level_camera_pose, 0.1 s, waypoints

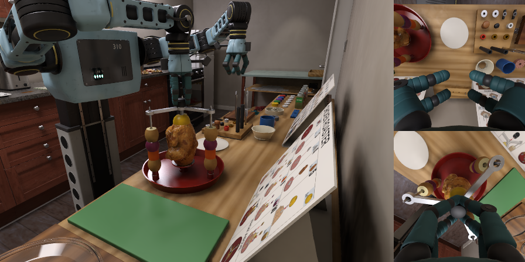R -50 149 682, 0 100 0, 18 0 -98, 0, tips 20 -3 130, 19 4 131, -19 7 131, -19 -11 129. L 147 106 896, 0 100 0, 49 1 87, 28, tips 19 22 109, 19 -22 109, -19 -22 109, -19 22 109. Base. Camera 1197, -1 34 94, 100 2 0
R488537421500600500518500402000t500500500i500500500m500500500r500500500 L537527474500600500549501587028t500500500i500500500m500500500r500500500 B500500500

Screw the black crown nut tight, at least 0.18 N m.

R487537421500600500440500420000t499513492i500477486m500478487r500518491 L537527474500600500548500588029t500500499i500499500m500499499r500501499
